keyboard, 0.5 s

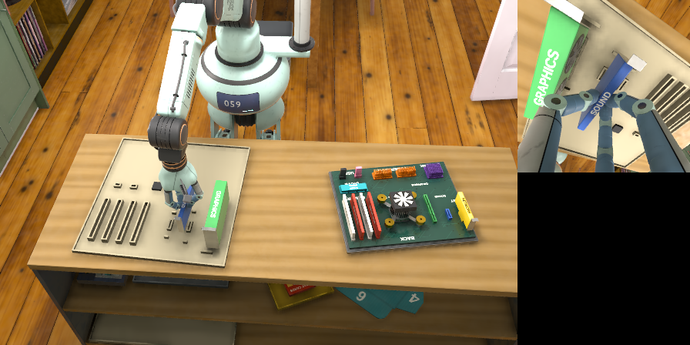R -240 1062 868, -1 100 -1, -99 -1 14, 5, tips 0 -15 145, 4 7 144, -6 7 143. Base. Camera 1176, -3 74 67, 100 4 0

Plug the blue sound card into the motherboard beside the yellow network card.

> d79 r69 w4 q3 z46
